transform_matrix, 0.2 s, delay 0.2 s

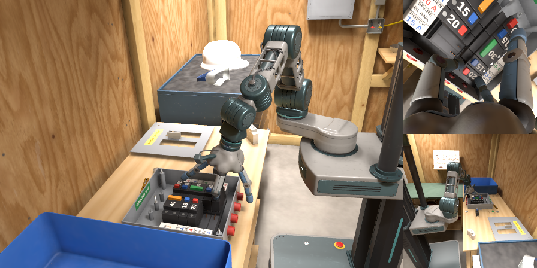R 442 274 85, 24 -3 -97, -11 -99 0, 39, tips 0 -30 157, 109 0 150, 0 29 157, -98 0 156. Base. Camera 331 1069 704, 17 -87 -47, -99 -16 -6
matrix: 0.965 -0.109 0.237 0.442 -0.105 -0.994 -0.029 0.274 0.239 0.003 -0.971 0.085; gripper: 0.039; thumb: 0.000 -0.030 0.157; index: 0.109 0.000 0.150; middle: 0.000 0.029 0.157; ring: -0.098 0.000 0.156
base: 0.000 0.000 0.000

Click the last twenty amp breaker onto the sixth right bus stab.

matrix: 0.966 -0.101 0.240 0.441 -0.099 -0.995 -0.024 0.267 0.241 0.000 -0.971 0.113; gripper: 0.048; thumb: 0.000 -0.034 0.156; middle: 0.000 0.033 0.157; ring: -0.099 0.000 0.155
base: 0.000 0.000 -0.001
